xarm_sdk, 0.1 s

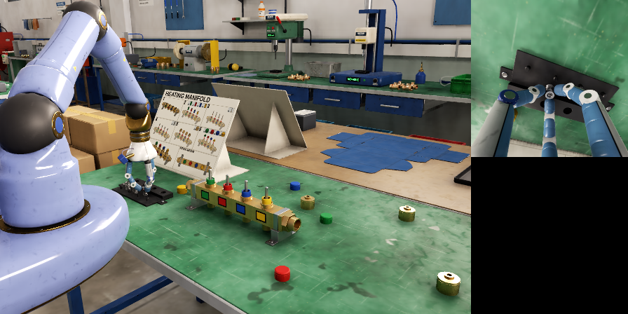R 473 305 34, -1 -1 -100, 18 98 -1, 18, tips 0 -17 146, 15 9 146, -14 8 146. Base. Camera -203 -758 506, 68 67 -30, 69 -72 -3
arm.set_servo_cartesian([473.4, 304.8, 34.2, -179.6, -0.2, 169.7])
arm.set_gripper_position(106)
arm.move_thumb(0.0, -16.5, 146.2)
arm.move_index(15.0, 8.9, 146.4)
arm.move_middle(-14.3, 8.5, 146.5)
base.move(0.0, 0.0, 0.0)

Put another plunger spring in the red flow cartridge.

arm.set_servo_cartesian([473.1, 305.2, 31.0, -179.7, -0.2, 169.7])
arm.set_gripper_position(59)
arm.move_thumb(0.0, -12.5, 146.2)
arm.move_index(11.0, 6.9, 146.4)
arm.move_middle(-10.3, 6.0, 146.5)
base.move(-0.1, 0.1, 0.0)
